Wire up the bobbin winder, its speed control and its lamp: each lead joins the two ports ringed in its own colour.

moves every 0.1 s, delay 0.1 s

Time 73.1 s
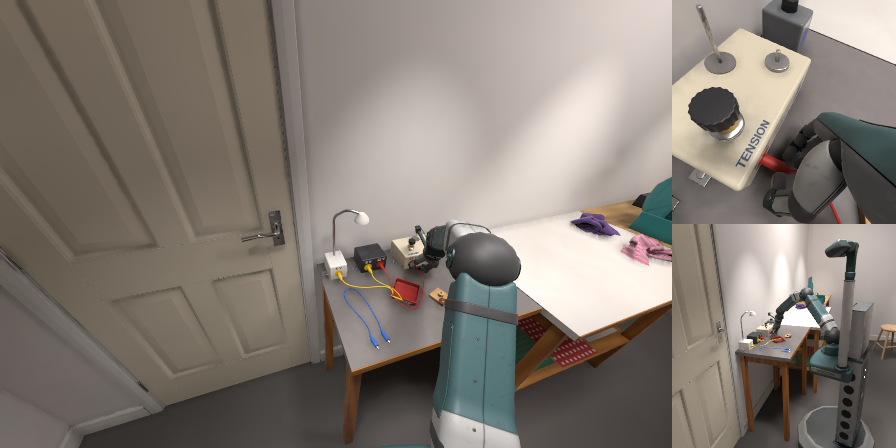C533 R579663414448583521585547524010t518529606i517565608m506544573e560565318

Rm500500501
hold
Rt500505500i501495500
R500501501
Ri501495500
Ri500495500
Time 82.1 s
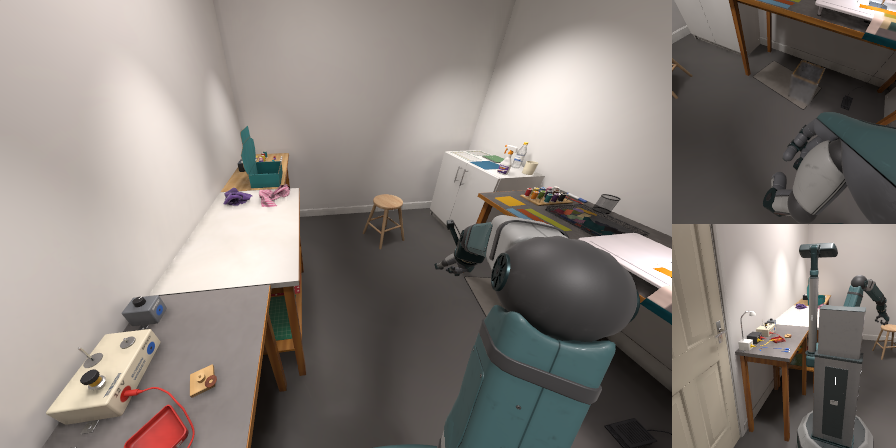C533 R590637387455582536589542517010t518529606i518565607m506543574e555545288

B505500499
R500500500 B512500501
B522500500
B531500500
B540500500
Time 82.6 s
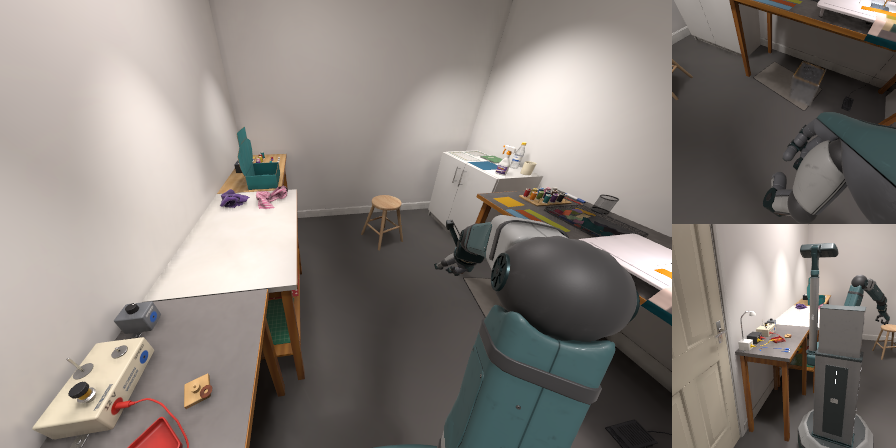C533 R590637387455582536589542517010t518529606i518565607m506543574e555545288

B547500500
B554500499
B560500499
B565500499
B569500499
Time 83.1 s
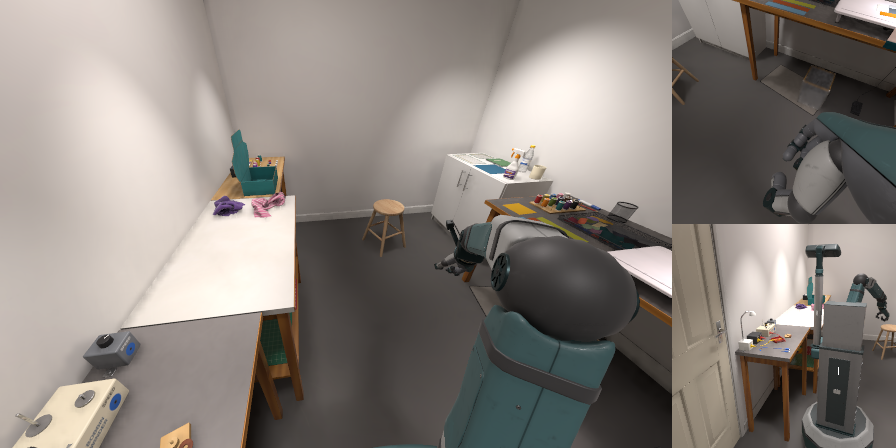C533 R590637387455582536589542517010t518529606i518565607m506543574e555545288

B572500499
B574500499
B574500499
B573500499
B571500499
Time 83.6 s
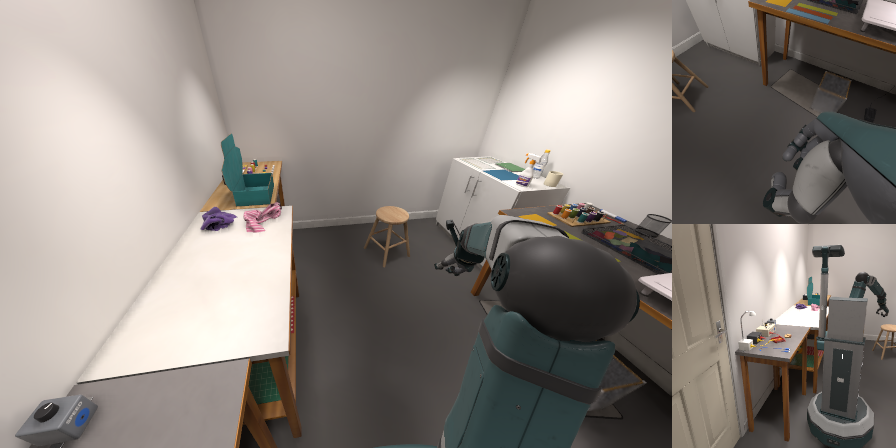C533 R590637387455582536589542517010t518529606i518565607m506543574e555545288

B567500500
B563500500
B557500500
B552500499
B544500499
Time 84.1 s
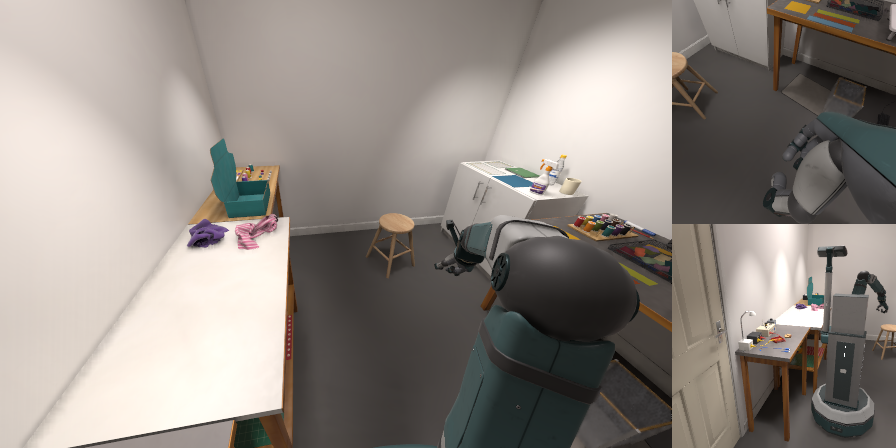C533 R590638387455582536589542517010t518529606i518565607m506543574e555545288

B536500499
R500499499 B527500500
B519500500
B509500500
B502500502
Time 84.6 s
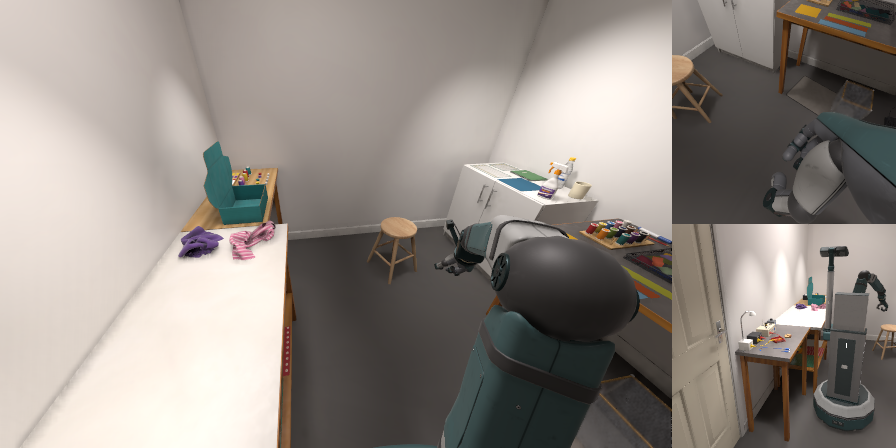C533 R590638387455582536589542517010t518529606i518565607m506543574e555545287

B499500507
B500500514
B500500522
R499500500 B500500529
B500500535
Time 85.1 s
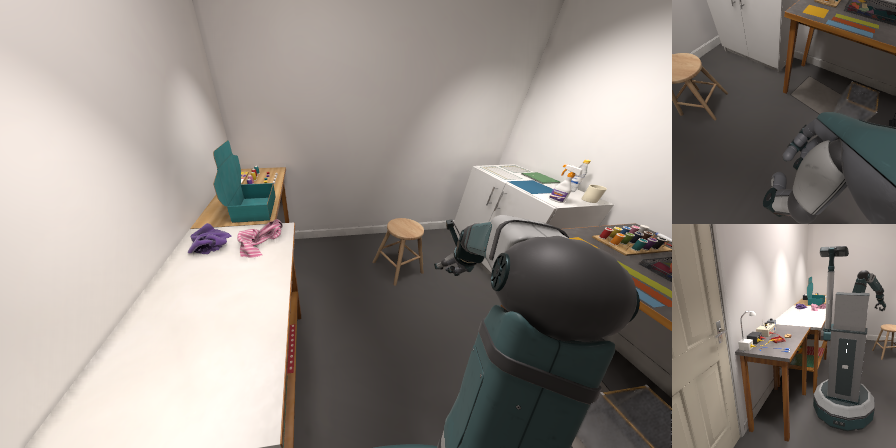C533 R589637387455582536589542517010t518529606i518565607m506543574e555545288

B500500540
B500500546
R500500500 B500500552
B500500558
R499500501 B500500564
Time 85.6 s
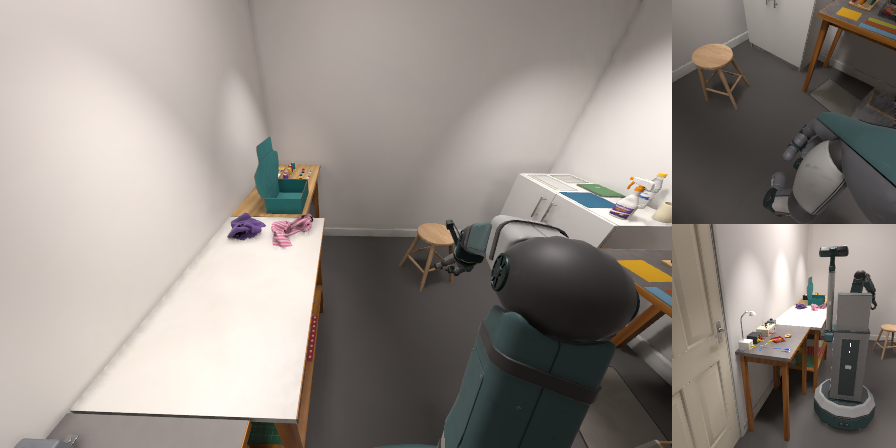C533 R589637387455582536589542517010t518529606i518565607m506543574e555545288

B500500568
B500500572
B500500576
B500500579
B500500582
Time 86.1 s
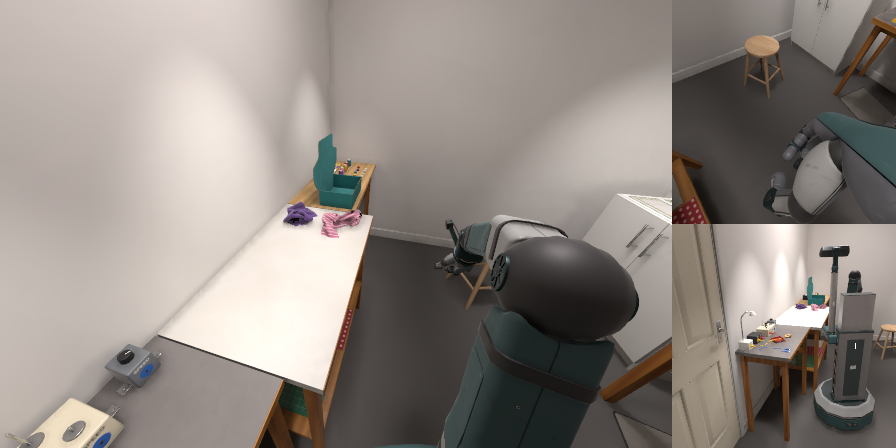C533 R589637387454582536589542517010t518529606i518565607m506543574e555545288

B500500585
B500500587
R499500500 B500500588
B500500589
B500500589
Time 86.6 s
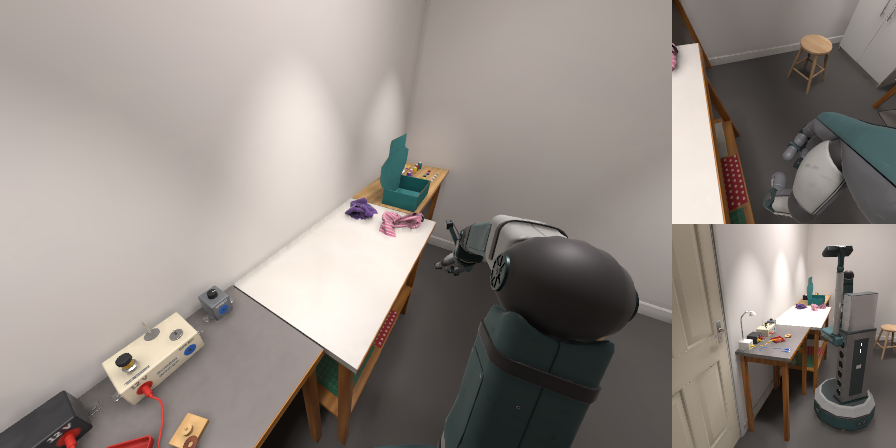C533 R589637387454582536589542517010t518529606i518565607m506543574e555545288

B500500590
B500500589
B500500588
B500500586
B500500584
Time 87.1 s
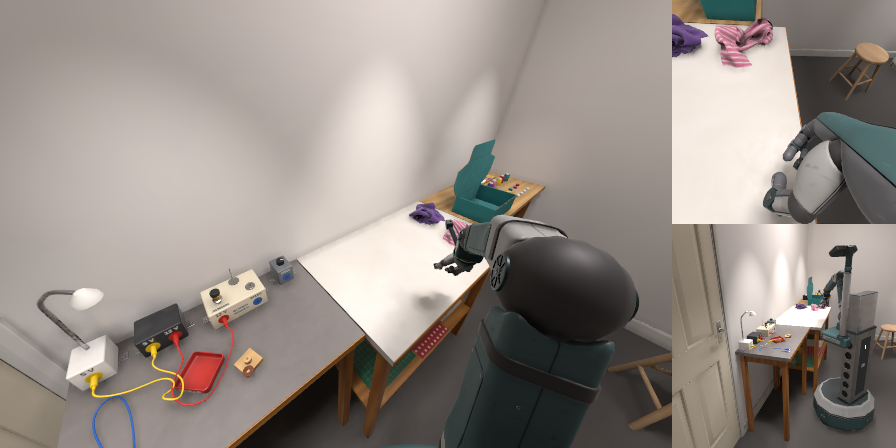C533 R589637387454582536589542517010t518529606i518565607m506543574e555545288

B500500580
B500500578
B500500574
R500500500 B500500570
B500500564
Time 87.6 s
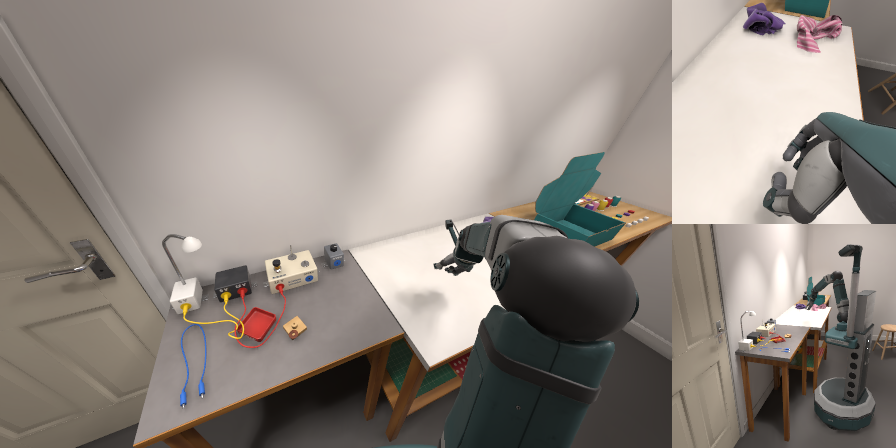C533 R589637387454582536589542517010t518529606i518565607m506543574e555545288

B500500560
R500500500 B500500555
B500500549
R501500500 B500500543
B500500536
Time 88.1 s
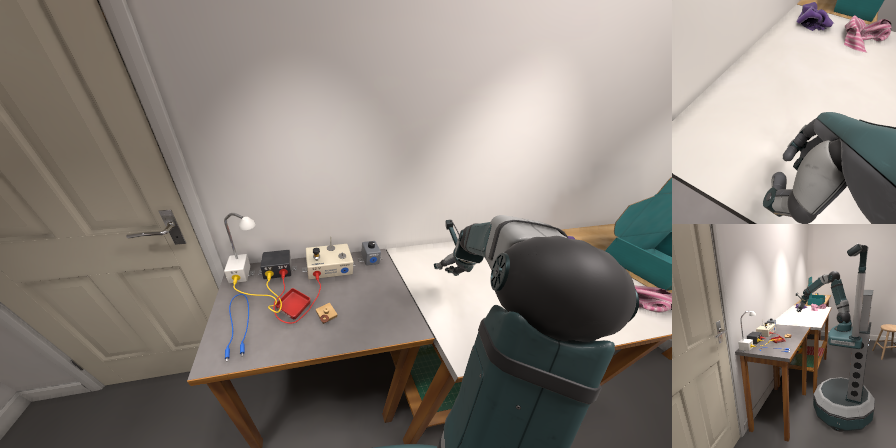C533 R589637387455582536589542517010t518529606i518565607m506543574e555545288

B500500531
B500500524
B500500517
R501500499 B500500510
hold
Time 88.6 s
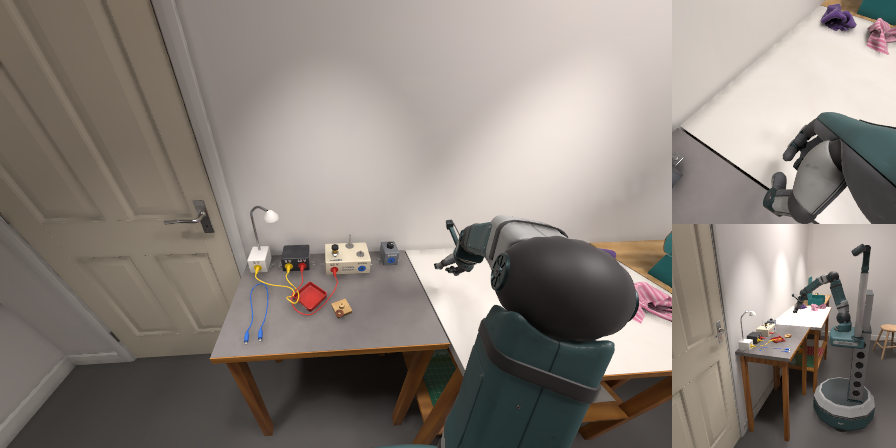C533 R590638387455582536589542517010t518529606i518565607m506543574e555545288

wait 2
Ri500500501
Rt501496505i499506508
Rt500483515i497520516
Rt499468518i498533516
Rt500465512i499533508
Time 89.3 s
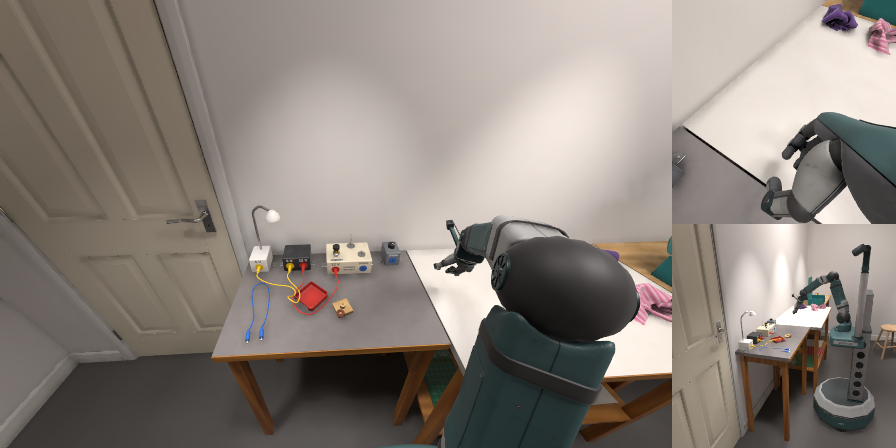C533 R590638387455582536589542517034t518515620i515584624m506543574e555545288

Rt498473503
Rt498487498i501509498
hold
Rt499498499
R500499500
R500496500e500496500
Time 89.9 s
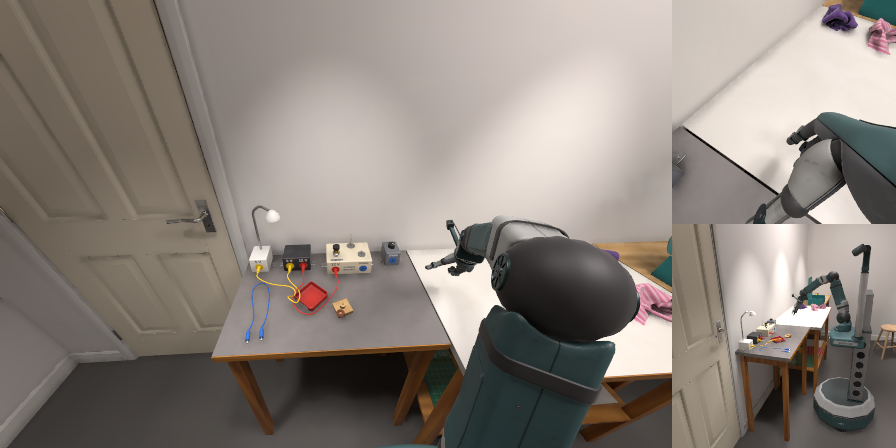C533 R590638387455582536589542517071t516488623i516606624m506543574e555545288

R500490500e500490500
R500483500e500483500
R500478500e500479500
R500473500e499477498
R500474500e499478498
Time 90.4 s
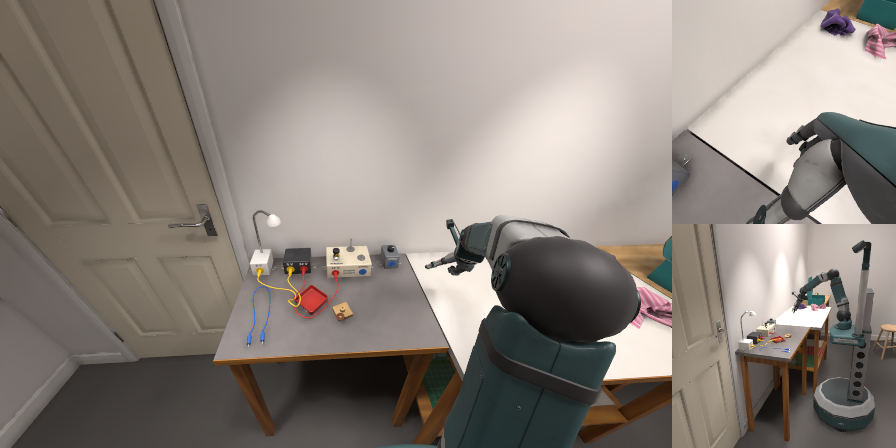C533 R590637387455582536589542517072t516488623i516606624m506543574e555544287

R500476500e500479499
R500480500e500479501
R500480500e500478501
R500478500e500478500
R500478500e500479500
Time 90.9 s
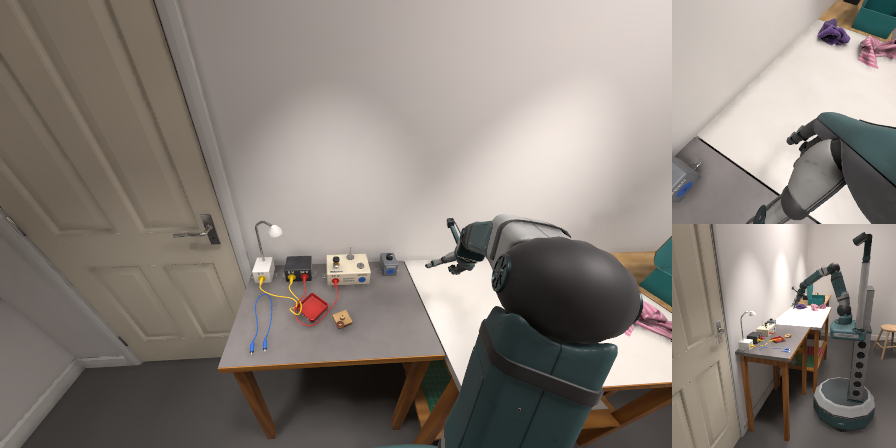C533 R590636387455582536589542517072t516488623i516606624m506543574e555543287

R500479500e500479500
R500479500e500479500
R500479500e500479501
R500479500e500479500
R500479500e500479500
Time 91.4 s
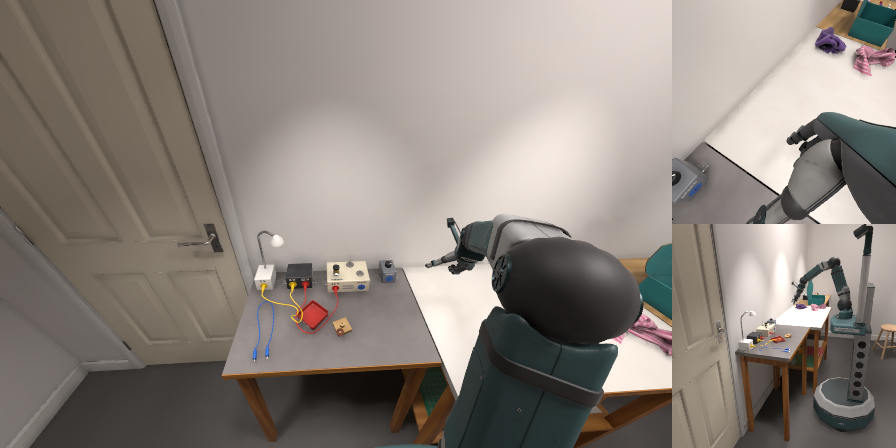C533 R590636387455582536589542517072t516488623i516606624m506543574e555543287

R500480500e500479501
R500480500e500479501
R500484500e501480502
R500490500e501485502
R500496500
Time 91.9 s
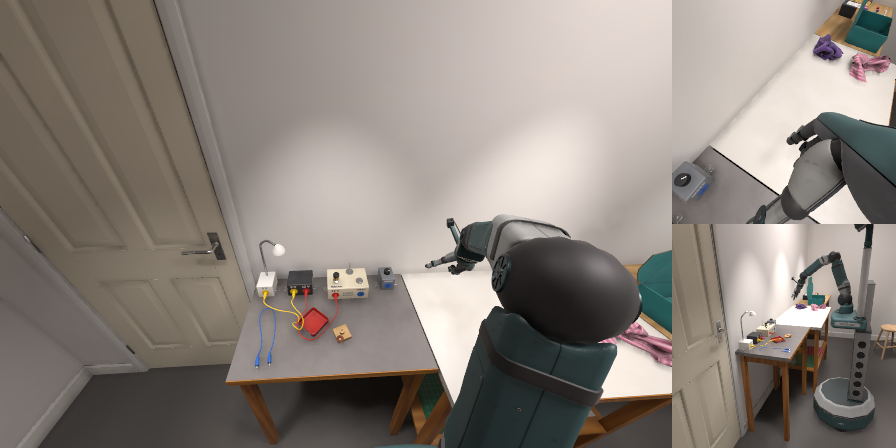C533 R590637387455582536589542517072t516488623i516606624m506543574e555544288

hold
hold
hold
hold
hold
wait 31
